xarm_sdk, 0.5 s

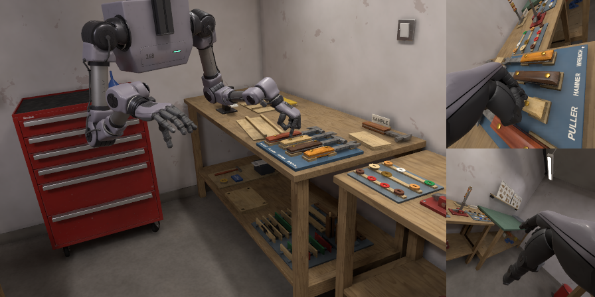R 492 -250 275, 53 18 -83, 82 13 56, 96, tips 15 -12 123, 26 105 124, 5 106 125, -16 106 122, -40 102 103. L 380 380 73, 0 0 -100, -90 -43 0, 0, tips 21 -44 80, 20 -48 125, 5 -44 75, -11 -40 67, -27 -38 59. Base. Camera 1311 -785 606, -71 60 -36, 67 74 -8
right.set_servo_cartesian([492.4, -250.1, 275.3, 146.1, -4.4, 102.0])
right.set_gripper_position(850)
right.move_thumb(15.0, -12.1, 123.1)
right.move_index(25.9, 105.4, 124.4)
right.move_middle(5.0, 106.3, 125.3)
right.move_ring(-16.1, 106.2, 121.7)
right.move_little(-39.7, 102.0, 103.2)
left.set_servo_cartesian([379.8, 380.2, 73.5, -179.8, 0.0, -64.4])
left.set_gripper_position(0)
left.move_thumb(21.0, -43.6, 80.5)
left.move_index(20.5, -47.9, 124.8)
left.move_middle(5.0, -44.0, 74.8)
left.move_ring(-11.3, -39.8, 66.5)
left.move_little(-27.0, -37.6, 59.3)
base.move(0.0, 0.0, 0.0)

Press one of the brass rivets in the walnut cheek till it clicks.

right.set_servo_cartesian([493.6, -250.2, 276.1, 146.0, -4.5, 102.0])
left.set_servo_cartesian([436.2, 331.0, 61.5, -179.8, 0.0, -64.4])
left.move_thumb(21.2, -44.1, 80.3)
left.move_index(20.5, -46.5, 124.2)
left.move_middle(5.0, -43.6, 75.1)
left.move_ring(-11.7, -39.5, 66.8)
left.move_little(-27.0, -37.5, 60.0)
base.move(0.1, 0.1, 0.0)
